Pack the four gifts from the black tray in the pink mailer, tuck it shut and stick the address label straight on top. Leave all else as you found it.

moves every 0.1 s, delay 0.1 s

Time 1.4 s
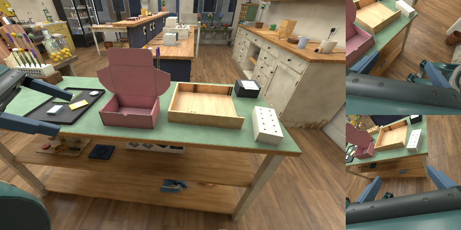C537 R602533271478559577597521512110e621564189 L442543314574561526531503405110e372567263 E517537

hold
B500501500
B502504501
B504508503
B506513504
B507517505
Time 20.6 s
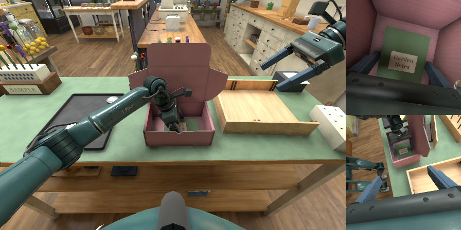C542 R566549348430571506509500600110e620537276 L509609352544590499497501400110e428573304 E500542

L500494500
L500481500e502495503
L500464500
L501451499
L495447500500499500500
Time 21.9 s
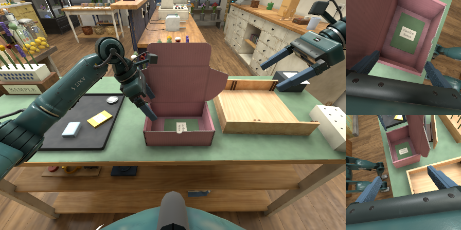C542 R566549348430571506509500600110e620537276 L479581351543590506514500401110e407564301 E500542

L443501502499487501500
L443503504499485501500
L443504507499482501500
L443505509499480501500
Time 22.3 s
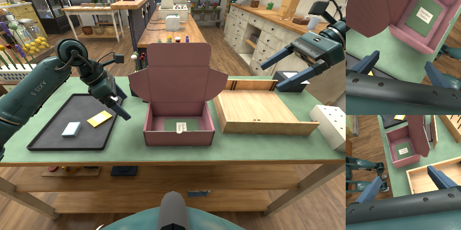C542 R566549348430571506509500600110e620537276 L455581353540591513532499405110e392563291 E500542

L443506510499478501500e479498478
L444507511500477501500e482499479
L445508511500477502500
L452506510499480502500
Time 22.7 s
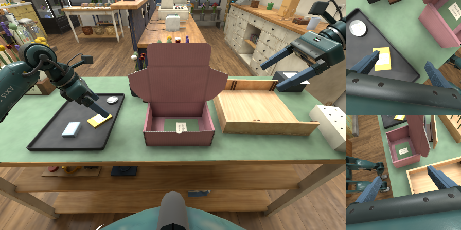C542 R566549348430571506509500600110e620537276 L431584357533591524560499420110e382562282 E500542

L464504507499485501500
L478503504500491500500
L491502502
hold
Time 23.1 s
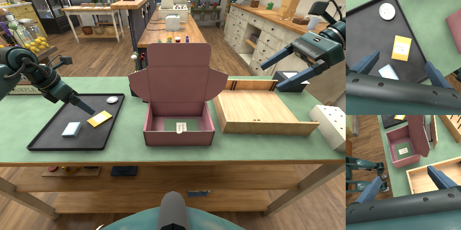C542 R566549348430571506509500600110e620537276 L416586360526592530576499435110e378561277 E500542

hold
hold
hold
L503512504500500501466
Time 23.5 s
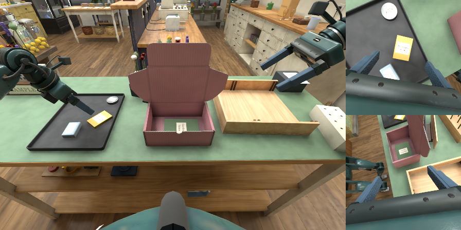C542 R566549348430571506509500600110e620537276 L415586360526592530577499436110e378561277 E500542

L507526509
L511538513
L511540514
L509535511
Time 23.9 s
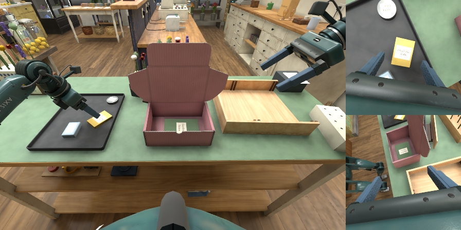C542 R566549348430571506509500600110e620537276 L419597364525592530577500436083e380564279 E500542

L506526507
L504520504
L502515504
L502509503
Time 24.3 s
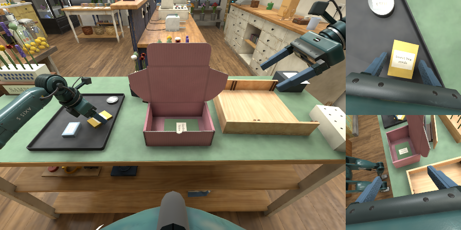C542 R566549348430571506509500600110e620537276 L421608367525592530577500436076e384568280 E500542

hold
hold
hold
L500501500500500500460
L500501500500500499460
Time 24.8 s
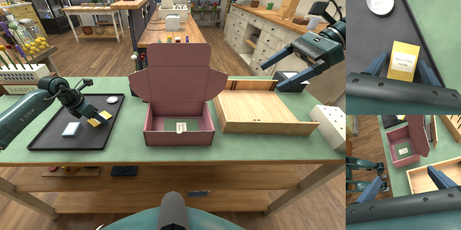C542 R566549348430571506509500600110e620537276 L421609368525592530577500436076e385569280 E500542

L500500499499500499460
L500501499499500500460
L500501500500500500490
L500501500500500500490
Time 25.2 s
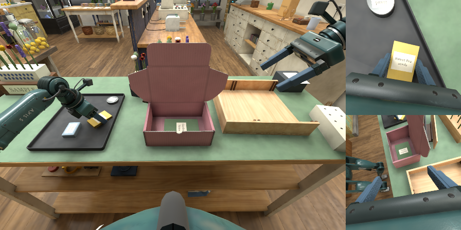C542 R566549348430571506509500600110e620537276 L421609368525592530577500436058e384569280 E500542

L500499500499500500490
L500488500499500500490
L502474499
L509462496501504500500
